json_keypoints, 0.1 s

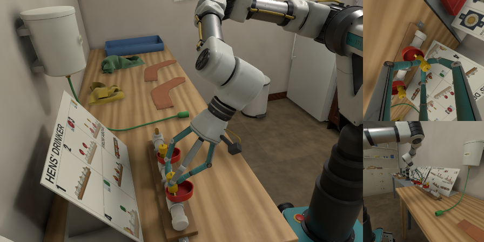R 597 169 122, 56 10 -82, 81 13 57, 21, tips 0 -14 197, 17 8 199, -16 8 198. Base. Camera 573 650 587, -1 -85 -53, -100 5 -6
{"arm": {"points": [529.6, 157.7, 220.5, 580.8, 166.7, 110.4, 613.9, 172.2, 133.9], "thumb": [0.0, -14.4, 197.2], "index": [16.7, 8.3, 198.7], "middle": [-15.5, 8.4, 198.2]}, "base": [0.0, 0.0, 0.000]}

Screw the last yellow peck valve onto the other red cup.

{"arm": {"points": [529.9, 157.4, 214.5, 587.0, 167.6, 108.6, 608.4, 171.0, 123.8], "thumb": [0.0, -6.4, 194.6], "index": [-3.0, 1.7, 191.7], "middle": [3.1, 1.7, 191.3]}, "base": [0.0, -0.1, 0.000]}
